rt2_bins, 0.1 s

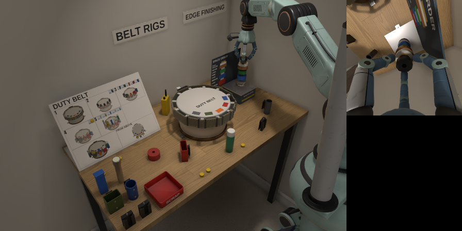R 609 -242 241, 0 0 -100, 60 -80 0, 45, tips 0 -31 146, 26 15 147, -26 15 147. Camera -252 790 832, 67 -45 -59, -58 -81 -4

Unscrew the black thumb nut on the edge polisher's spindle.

0 128 128 128 128 128 86 175 128 128 128 128 128 128 128 128 128
